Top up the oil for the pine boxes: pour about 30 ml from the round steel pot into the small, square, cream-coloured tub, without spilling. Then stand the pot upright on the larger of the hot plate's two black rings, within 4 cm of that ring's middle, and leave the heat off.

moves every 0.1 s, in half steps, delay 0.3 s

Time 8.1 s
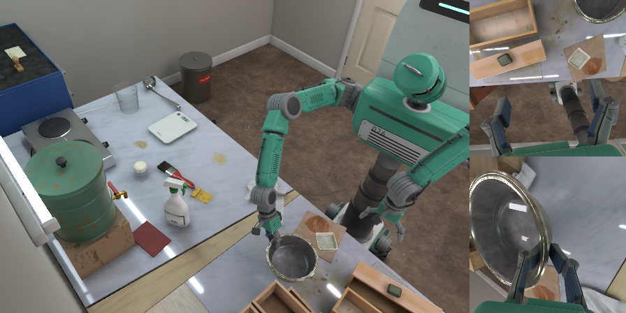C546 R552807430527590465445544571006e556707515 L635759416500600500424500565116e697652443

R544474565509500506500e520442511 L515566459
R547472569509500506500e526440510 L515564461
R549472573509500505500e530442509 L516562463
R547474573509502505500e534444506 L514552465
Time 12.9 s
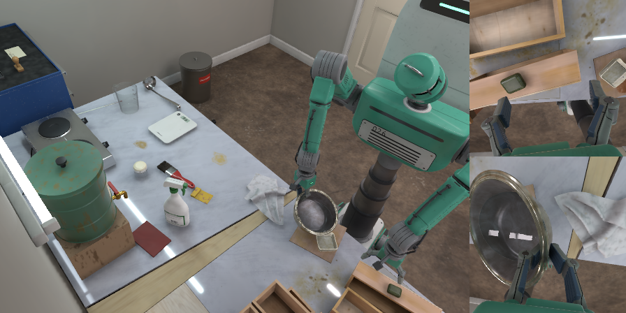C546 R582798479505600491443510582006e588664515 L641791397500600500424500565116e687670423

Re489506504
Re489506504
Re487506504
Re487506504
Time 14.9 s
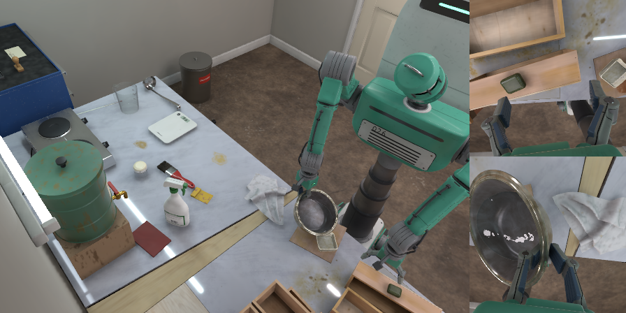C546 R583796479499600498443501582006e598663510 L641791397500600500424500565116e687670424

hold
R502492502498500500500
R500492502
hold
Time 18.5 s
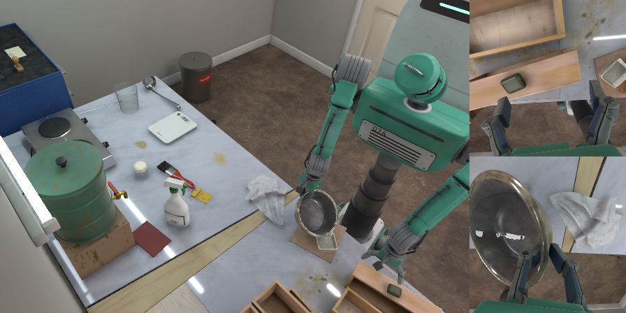C546 R584794477493600506443491582006e606663507 L641791397500600500424500565116e687670423

hold
hold
hold
hold
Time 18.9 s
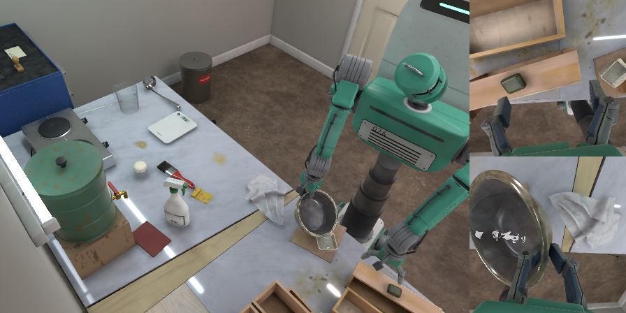C546 R584794477493600506443491582006e606663507 L641791397500600500424500565116e687670423

hold
hold
hold
hold
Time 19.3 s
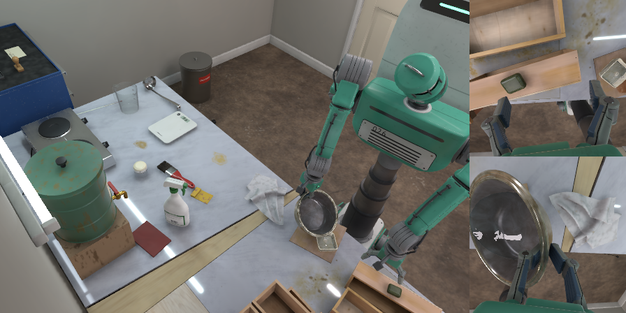C546 R584794477493600506443491582006e606663507 L641791397500600500424500565116e687670423

hold
hold
hold
R502492500
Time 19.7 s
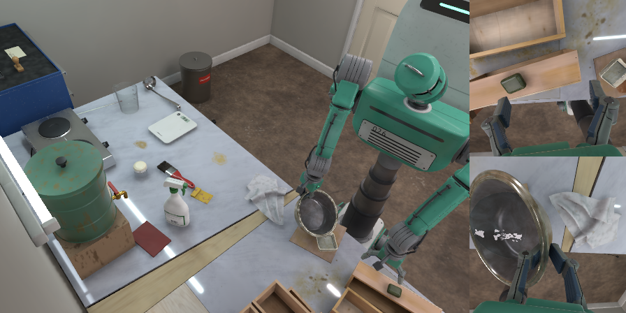C546 R584794477493600506443491582006e606663507 L641791397500600500424500565116e687670423

hold
R502494502
hold
hold
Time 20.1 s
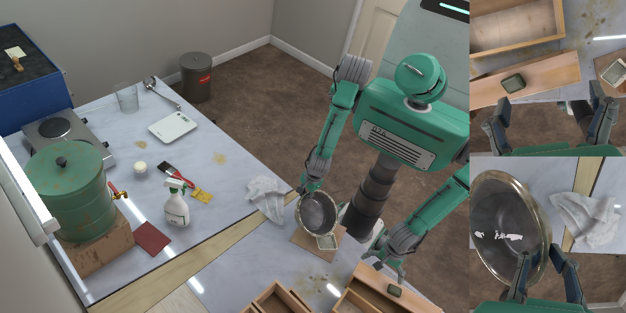C546 R584793477493600506443491582006e606663507 L641791397500600500424500565116e687670423

hold
hold
hold
hold
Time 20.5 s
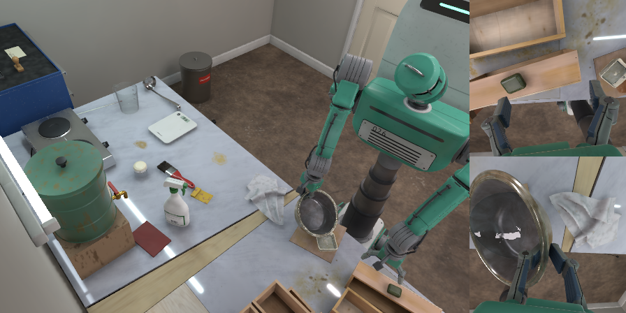C546 R584794477493600506443491582006e606663507 L641791397500600500424500565116e687670423

hold
hold
hold
hold
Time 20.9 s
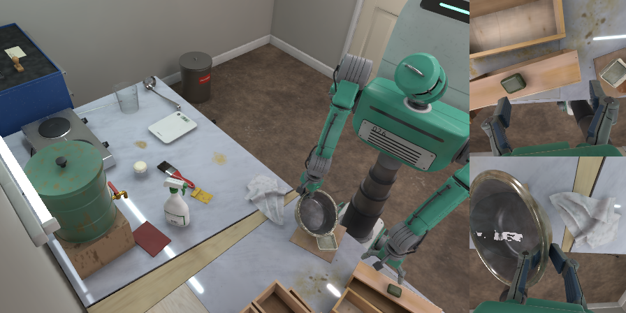C546 R584794477493600506443491582006e606663507 L641791397500600500424500565116e687670423

hold
hold
hold
hold
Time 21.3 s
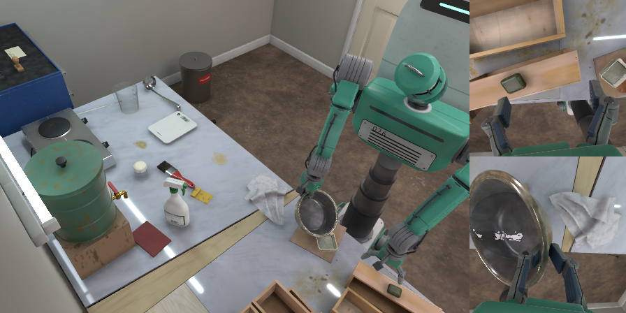C546 R584794477493600506443491582006e606663507 L641791397500600500424500565116e687670423

hold
hold
hold
hold
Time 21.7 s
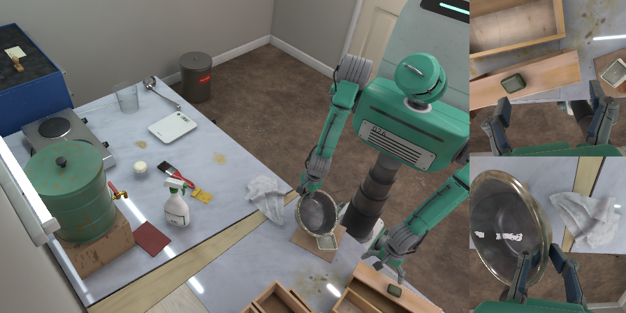C546 R584794477493600506443491582006e606663507 L641791397500600500424500565116e687670423

hold
hold
hold
hold
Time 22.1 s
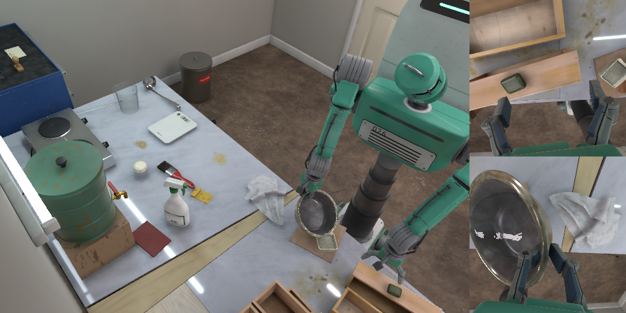C546 R584794477493600506443491582006e606663507 L641791397500600500424500565116e687670423

hold
R501496504495500497500
R499500506491500495500
R497504507488500492500
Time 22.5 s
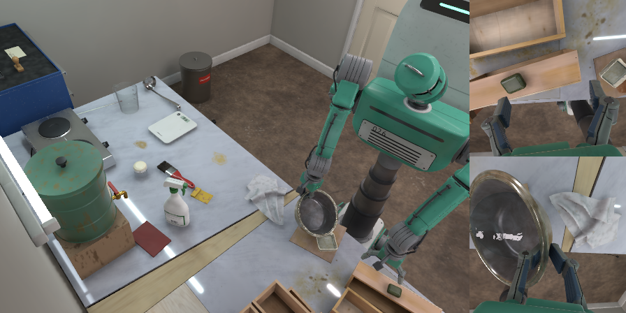C546 R584794477493600506443491582006e606663507 L641791397500600500424500565116e687670423

R495506509488500490500
R495506509488500490500
R497508509486500490500
R499506506486500492500
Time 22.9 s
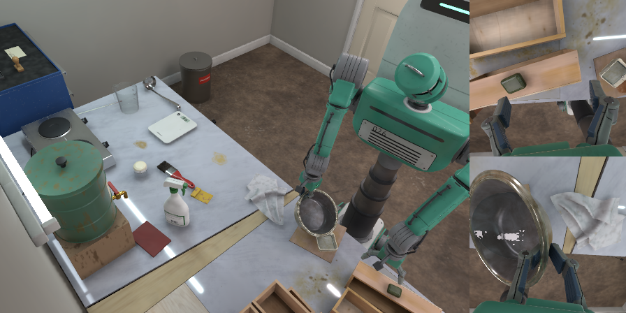C546 R584795478497600501443497582006e599663509 L641791397500600500424500565116e687670423

R499506506488500492500
R499508506490500492500
R499508504488500492500
R499506504488500492500
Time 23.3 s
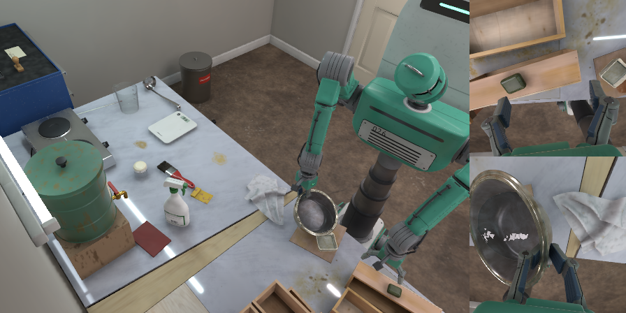C546 R583798479502600493443507582006e590665513 L641791397500600500424500565116e687670423

R501506504490500492500
R501504504491500494500
R501502504491500495500
R502502502491500495500
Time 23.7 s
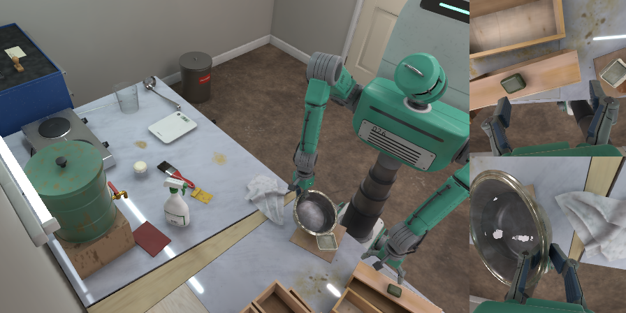C546 R582801480508599487444515581006e581668517 L641791397500600500424500565116e687670423

R502502502493500495500
R502500502495500495500
R502498502495500495500
hold
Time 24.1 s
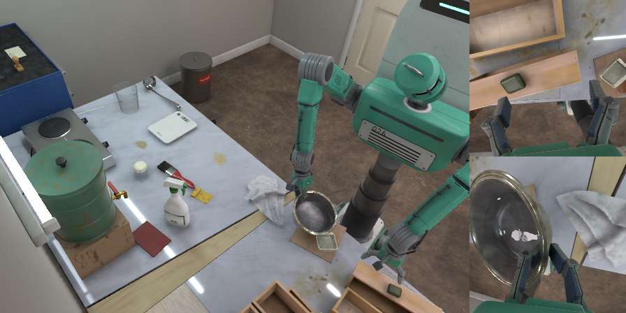C546 R582803480510598483444520581006e578669518 L641791397500600500424500565116e687670423

R502494502
hold
hold
hold
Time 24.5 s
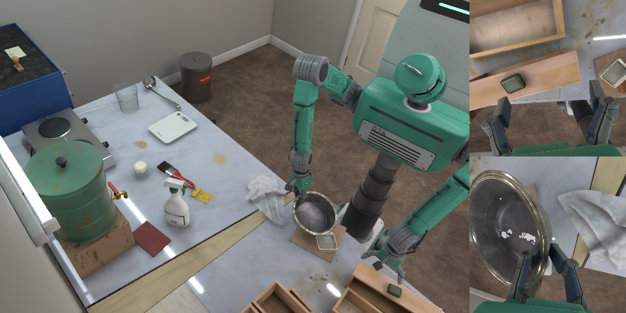C546 R582804481512597481445522580006e574671520 L641791397500600500424500565116e687670423

hold
hold
hold
hold
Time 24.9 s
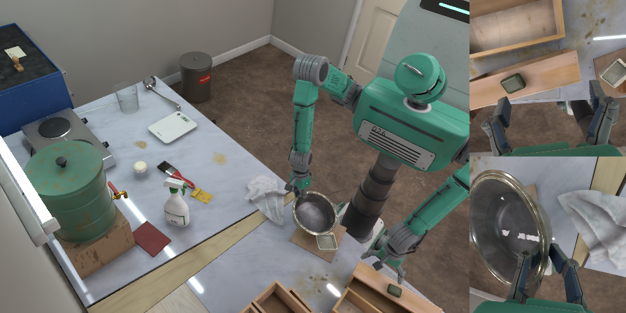C546 R582804481512597481445522580006e575671520 L641791397500600500424500565116e687670423

hold
hold
hold
hold
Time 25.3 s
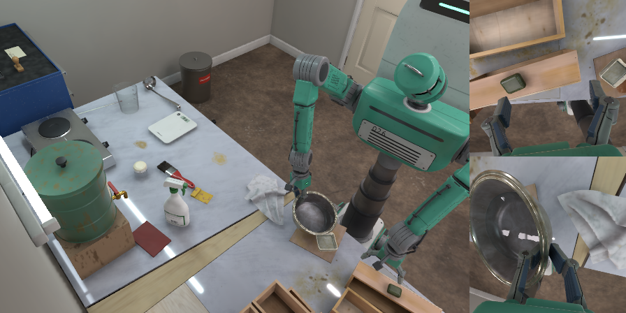C546 R582804481512597481445522580006e575671520 L641791397500600500424500565116e687670423

hold
R497488494496498499500
R490482488493498497500
R480476477493496495500
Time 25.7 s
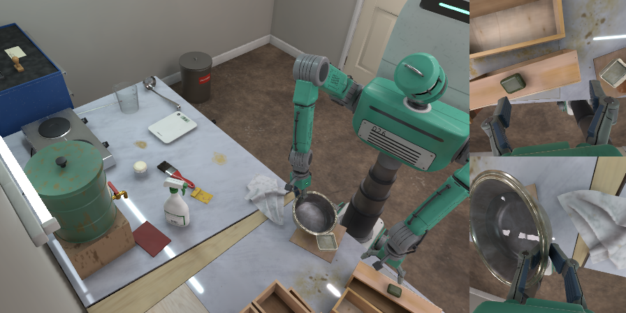C546 R582804481512597481445522580006e575671520 L641791397500600500424500565116e687670423

R472472468493494493500
R462464458491494494500
R457458451488492492500
R452452445488490490500
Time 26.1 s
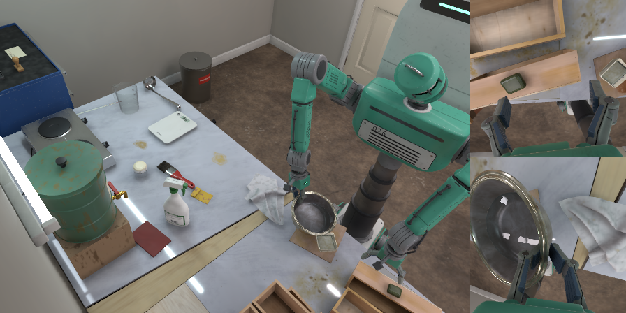C546 R578801477514597480443525578006e570671524 L641791397500600500424500565116e687670423

R449452442488490490500
R447450440486492492500
R449450442486492492500
R452452444488490492500
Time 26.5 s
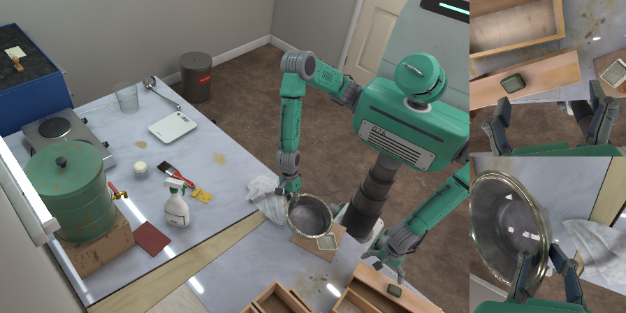C546 R568793465522595476439533572006e562675532 L641791397500600500424500565116e688670423

R456456447488492492500
R463462454488494492500
R471466464491494494500
R481474475493496495500
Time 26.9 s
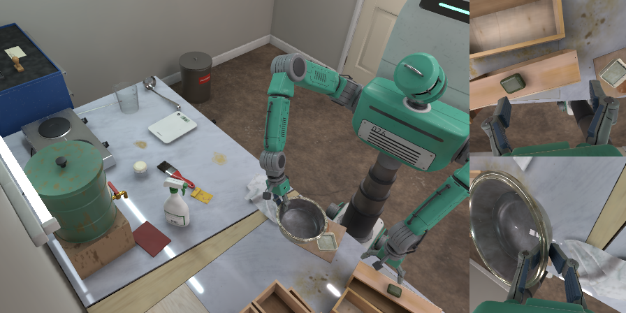C546 R557785454529592472436540565006e557680533 L641791397500600500424500565116e688670424

R489480484495498497500
R497488492
hold
hold
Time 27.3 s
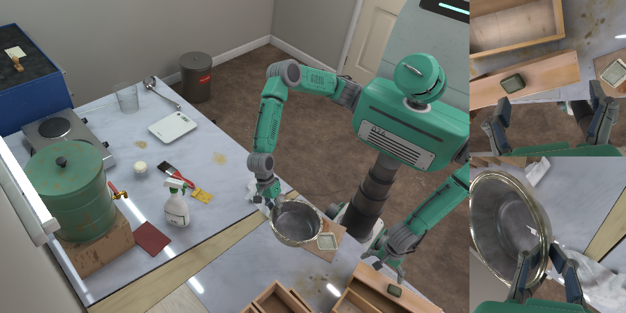C546 R550778445534589469435546560006e554686532 L641791397500600500424500565116e688670424

hold
hold
hold
R504492499
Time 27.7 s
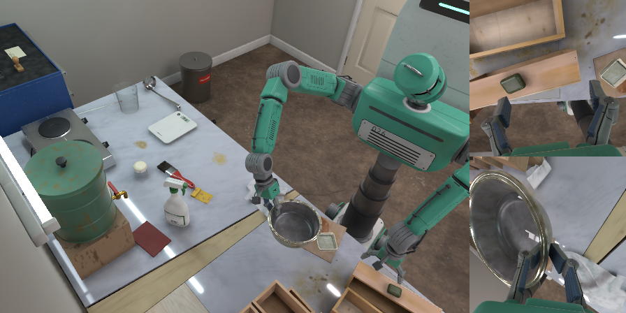C546 R549778444534589469434546560006e554686532 L641791397500600500424500565116e688670424

hold
R504492501
hold
hold
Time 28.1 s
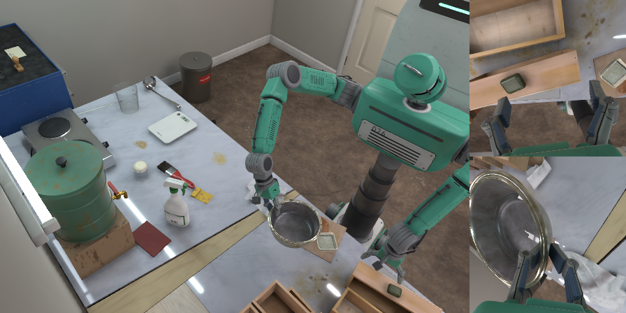C546 R549778444534589469434546560006e555686532 L641791397500600500424500565116e688670424

hold
B494497498
B484492495
B473487491
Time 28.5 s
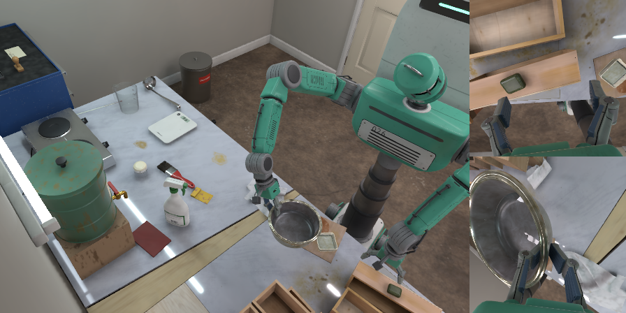C546 R549778444534589469434546560006e555686532 L641791397500600500424500565116e688670424

B464482488
B455478486
B448475483
B445474482
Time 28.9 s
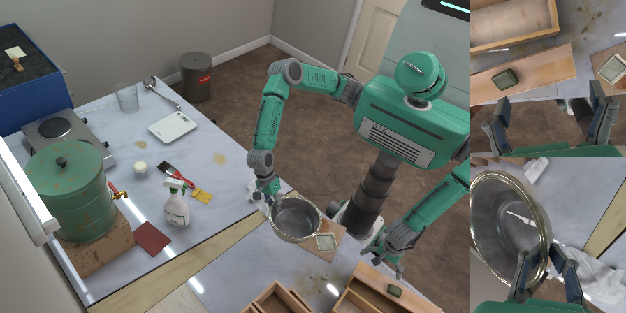C546 R551778452533589469435545561006e557686541 L641792403500600501425500566116e688670430

B443473481
R504492499 B443474481
B446475482
B452477484
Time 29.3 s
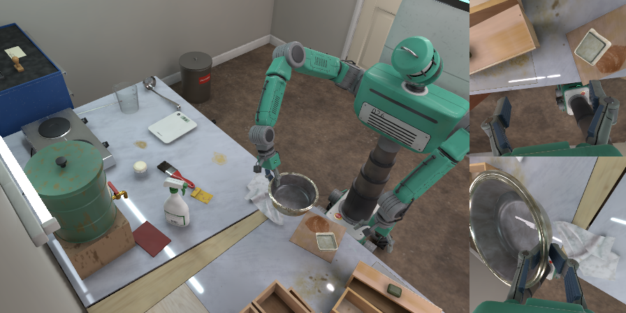C546 R553778484532589467438546564006e563686571 L641791430500600500428500570116e689670454

B459481487
B468485489
B479489492
B490495497
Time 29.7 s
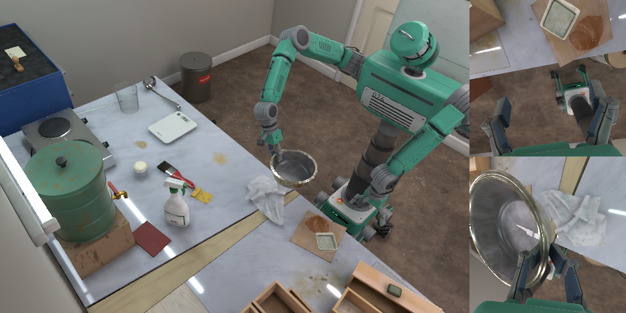C546 R558778519530589464442546567006e575686607 L643791461500600500433501574116e694670483

B498497499
B501494500
B501489501
B500483500
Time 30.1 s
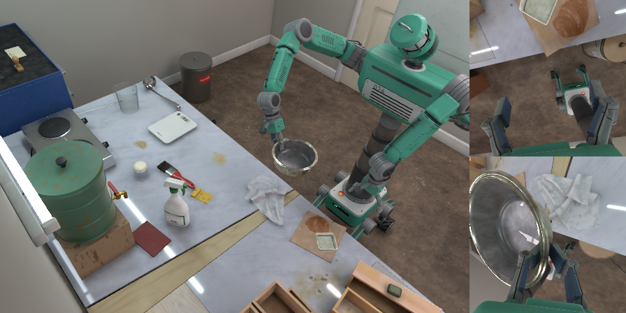C546 R561778530529589464443546568006e578686614 L644791470500600500434501575116e695670489

B500477500
B500472501
B500468500
B500464500
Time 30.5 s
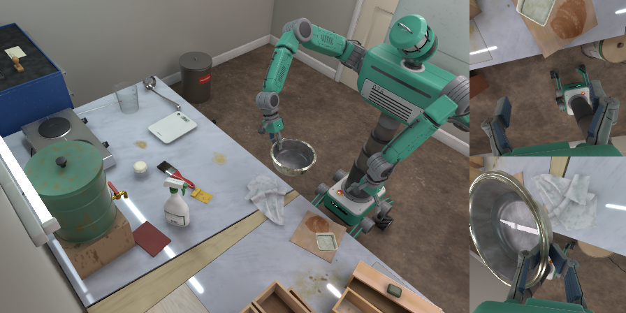C546 R558778531529589465443545569006e575686618 L642791472500600501434500575116e691670492

B500460500
B500455500
B500451501
B500447501
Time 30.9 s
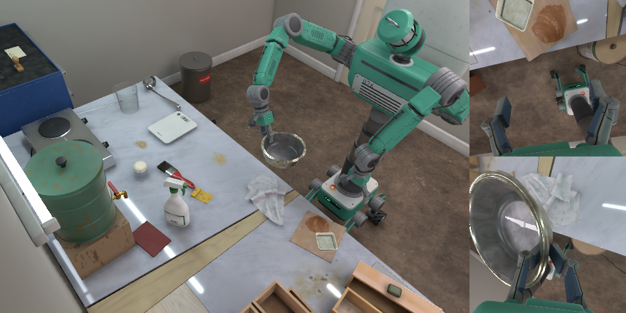C546 R548778543529589464444546569006e566686629 L632791483500600500434500575116e682670503

B500443500
B500439500
B500437500
B500434500
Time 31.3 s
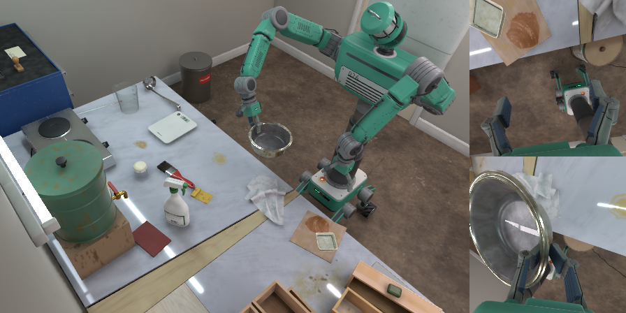C546 R533778561529589465443546569006e547686650 L617791501500600500434500575116e664670524

B500432500
B500430501
B500429501
B500428500
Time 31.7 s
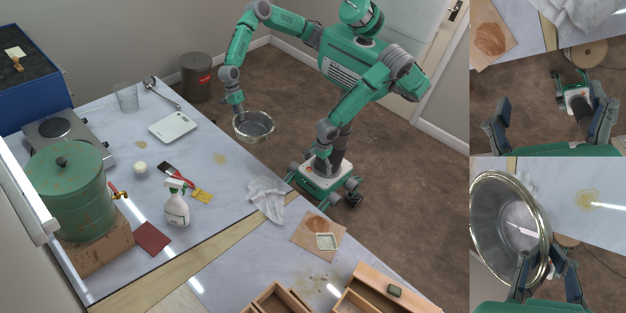C546 R516778579529589464443546568006e533686666 L600791520500600500434500575116e650670540

B500427500
B500427500
B500426500
B500427501
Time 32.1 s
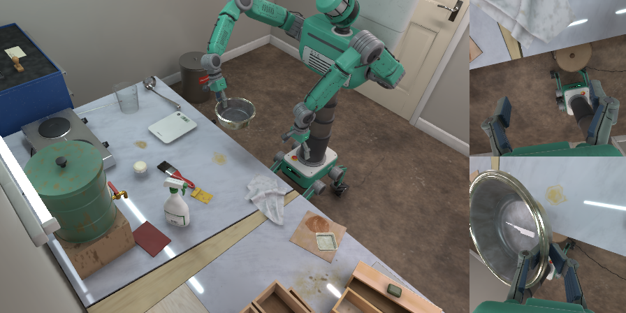C546 R493778605529589465443546568006e507686694 L577791546500600500434500575116e624670569

B500428501
B500429500
B500430500
B500433500
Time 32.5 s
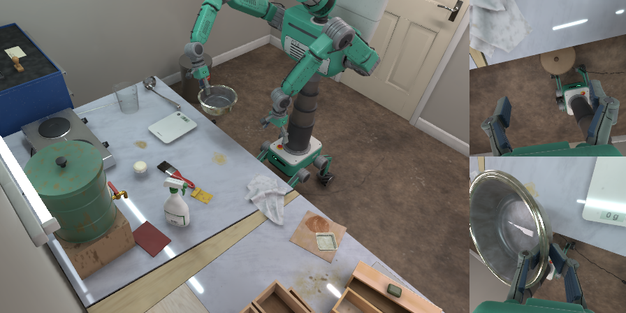C546 R474778627529589464443546568006e491686713 L558791567500600500433500575116e608670587

B500435500
B500438500
B500441500
B500445501
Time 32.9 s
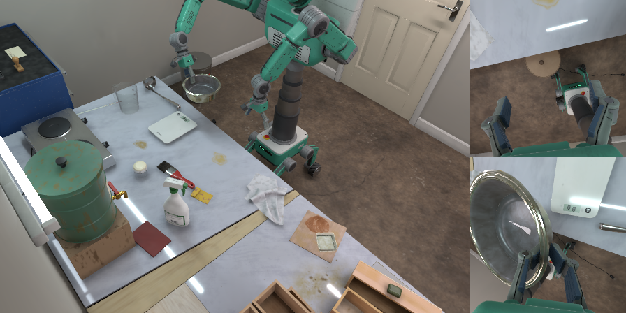C546 R453778650529589464443546568006e470686736 L537791590500600500433500575116e587670610

B500448501
B500452500
B500456500
B500460500
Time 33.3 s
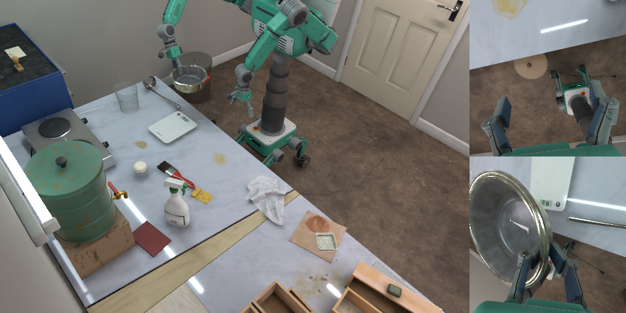C546 R436778669529589464443546568006e453686755 L520791610501600500433500575116e570670630

B500465500
B500470500
B500475500
B500480500
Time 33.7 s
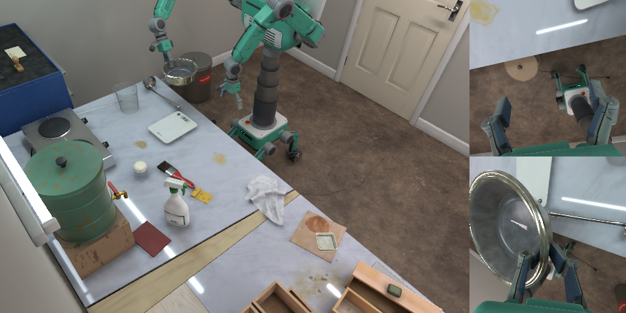C546 R422778684529589464443546568006e440686769 L507791625500600500433500575116e557670644

B500485500
B500490500
hold
hold
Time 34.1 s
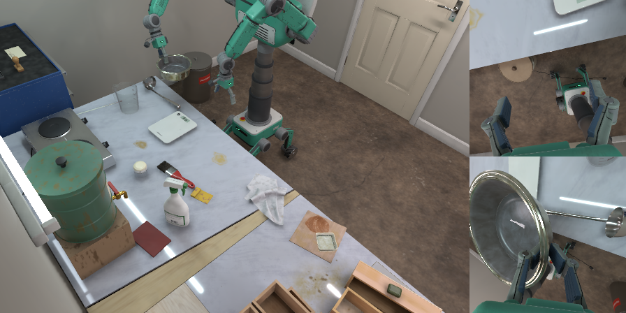C546 R415778693529589464443546568006e432686778 L499791633501600500433500575116e550670653

hold
B501499501
B507497504
B517494510
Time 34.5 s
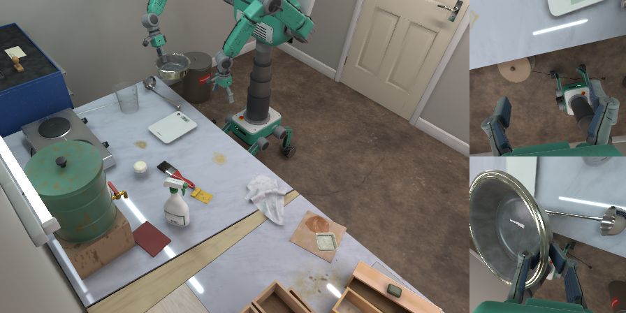C546 R413778694529589464443546568006e431686780 L497791635500600500433500575116e548670655

B528492516
B537489521
B545487526
B551485530
